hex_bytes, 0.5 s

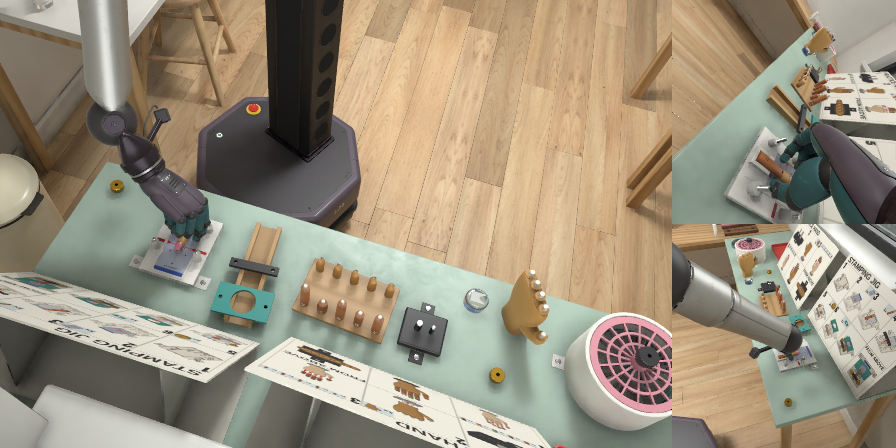R -204 913 549, -9 97 -24, 95 0 -33, 15, tips 15 27 124, 15 68 125, 7 45 70, -10 41 61, -21 39 57. Base. Camera 942, 6 84 53, 100 -7 0

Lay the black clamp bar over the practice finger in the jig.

7777FC5F9800800800B357FE7838008028868017F67F181D8017FF8257FB7FC813800800800
